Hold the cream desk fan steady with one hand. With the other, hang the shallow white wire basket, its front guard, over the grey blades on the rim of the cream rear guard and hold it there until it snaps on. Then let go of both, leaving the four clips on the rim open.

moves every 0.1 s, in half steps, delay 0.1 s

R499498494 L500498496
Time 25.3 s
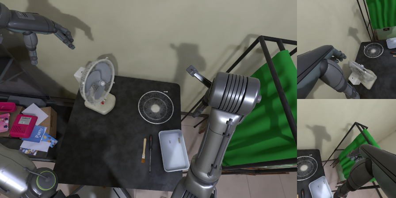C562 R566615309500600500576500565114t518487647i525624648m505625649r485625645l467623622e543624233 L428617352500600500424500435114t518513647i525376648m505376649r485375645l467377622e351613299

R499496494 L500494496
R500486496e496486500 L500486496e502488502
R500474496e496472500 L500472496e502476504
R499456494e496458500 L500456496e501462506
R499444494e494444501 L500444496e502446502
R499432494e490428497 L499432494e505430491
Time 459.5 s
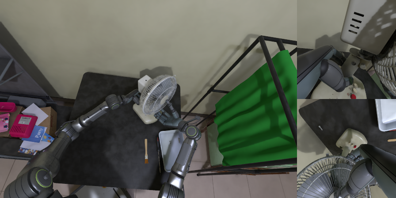C562 R549717351440483578481598507113t519490646i525617650m505625649r485625644l467623622e549710229 L527745371585549480476501403035t519470647i528420649m507416649r488449567l474450561e407748311

Ri499492502
Ri499491502
Rt501501501i499491502
Lt505458482
hold
Ri500492501
R498496496
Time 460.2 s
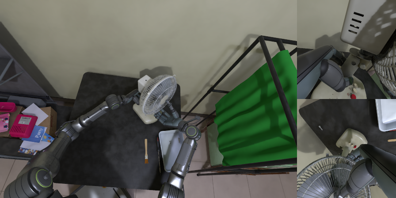C562 R549717351440483578481598507113t519490647i524617650m505625649r485625644l467623622e549710229 L527745371585549479476501403035t519470647i528420649m507416649r488449567l474450561e407748311

Rt502501500i500493501
R500496496i500492502
R500496496t501502500
R500498496t501502500
hold
hold
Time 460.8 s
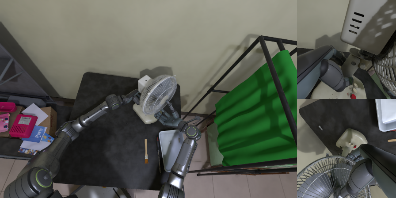C562 R549718351440482578481598507113t519490646i525617650m505625649r485625644l467623622e549710229 L527745371585549480476501403035t519470647i528420649m507416649r488449567l474450561e407748311

Ri499493501
Ri499494501
hold
hold
hold
Ri500495501
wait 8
Ri500495501
hold
hold
hold
hold
hold
Ri500496501
hold
hold
Rt500502501
hold
hold
Ri499496500
Ri499497500
hold
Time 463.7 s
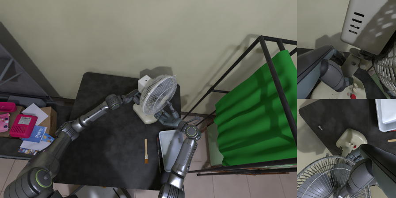C562 R549718351440482578480598507113t520490647i525616650m505625649r485625644l467623622e549710229 L527745371585549480476501403035t519470647i528420649m507416649r488449567l474450561e407748311

Ri500495501
Ri500494502
Ri500493502
Rt499502500i500494501
Ri500495501
Ri500496500
hold
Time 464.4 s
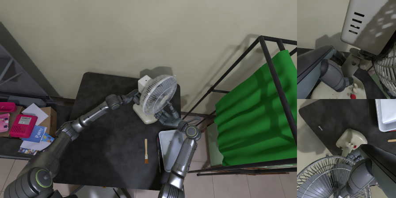C562 R549718351440482578480598507113t519490646i525616650m505625649r485625644l467623622e549710229 L527745371585549480476501403035t519470647i528420649m507416649r488449567l474450561e407748311

hold
Ri499493502
Ri499492502
hold
Ri500494501
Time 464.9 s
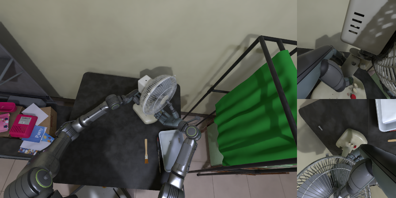C562 R549718351440483578481598507113t519490646i525616650m505625649r485625644l467623622e549710229 L527745371585549480476501403035t519470647i528420649m507416649r488449567l474450561e407748311

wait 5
R500494496
hold
R500494496500500498500
hold
R499494494
hold
Ri500493501
R501496494498500498500
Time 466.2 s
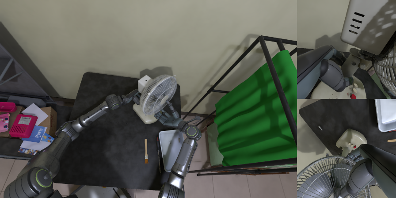C562 R549718351440483578481598507113t519490646i525617650m505625649r485625644l467623622e549710229 L527745371585549480476501403035t519470647i528420649m507416649r488449567l474450561e407748311

Ri499492501
R501494494
R499494494 Li497520494m500524491
R499494494500500498500
hold
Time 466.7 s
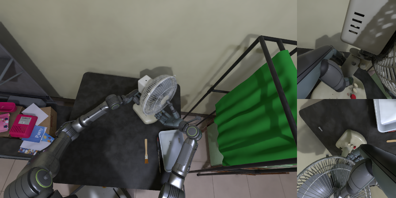C562 R550718350439484578482598506112t519490646i524615650m505625649r485625644l467623622e550710229 L527745371585549480476501403035t519470647i528420649m508416649r488449567l474450561e407748311

hold
hold
hold
Ri500494501
hold
hold
hold
Ri501494501
hold
hold
R498496496
hold
hold
Ri499494501
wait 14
Rt500502500
hold
hold
hold
hold
hold
hold
hold
hold
hold
hold
hold
R498496496
R498498496
hold
Lt506457482
hold
